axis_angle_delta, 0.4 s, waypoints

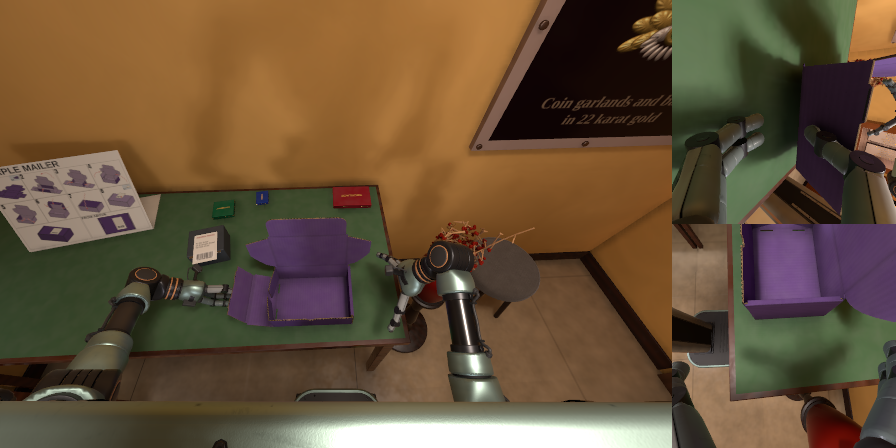R 411 -132 132, 6 46 -88, 100 1 8, 126, tips 0 -102 126, 12 102 129, -12 102 129. L 425 320 48, 11 -78 -61, 0 -62 79, 44, tips 0 31 146, 12 -30 147, -12 -30 147. Base. Head 0 53. Camera 127 2 817, 60 0 -80, 0 -100 0

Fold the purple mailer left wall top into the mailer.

right position: 1.8 2.6 -5.1; rotation: 0.99 0.05 0.13 21.7; thumb: 0.0 0.0 0.0; index: 0.0 0.1 -0.1; middle: 0.0 0.0 0.0
left position: 0.0 -0.1 0.0; gripper: 4.4; thumb: 0.0 0.0 0.0; index: 0.0 -0.1 0.0; middle: 0.0 0.0 0.0
base: 0.0 0.0 0.0
